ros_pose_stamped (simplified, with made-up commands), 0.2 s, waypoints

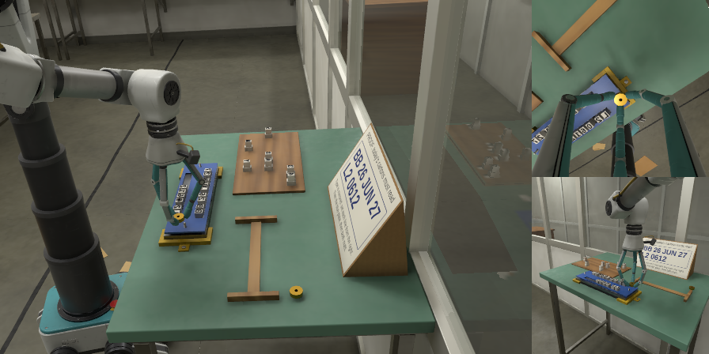R 349 -394 72, 0 -1 -100, -99 -17 0, 20, tips 0 -17 198, 15 8 199, -13 7 199. Base. Camera 382 -1311 680, 16 85 -50, 98 -21 -5
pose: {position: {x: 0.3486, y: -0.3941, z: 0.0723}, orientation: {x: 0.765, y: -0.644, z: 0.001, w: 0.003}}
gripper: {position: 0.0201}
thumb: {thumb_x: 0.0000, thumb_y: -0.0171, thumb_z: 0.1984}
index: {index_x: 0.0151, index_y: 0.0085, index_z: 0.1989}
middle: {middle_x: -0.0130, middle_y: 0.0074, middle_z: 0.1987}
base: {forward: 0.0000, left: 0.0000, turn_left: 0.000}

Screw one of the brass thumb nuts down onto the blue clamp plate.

pose: {position: {x: 0.3500, y: -0.3690, z: 0.0669}, orientation: {x: 0.784, y: -0.621, z: -0.001, w: -0.002}}
gripper: {position: 0.0050}
thumb: {thumb_x: 0.0000, thumb_y: -0.0110, thumb_z: 0.1965}
index: {index_x: 0.0061, index_y: 0.0034, index_z: 0.1956}
middle: {middle_x: -0.0043, middle_y: 0.0031, middle_z: 0.1954}
base: {forward: 0.0000, left: -0.0003, turn_left: 0.000}
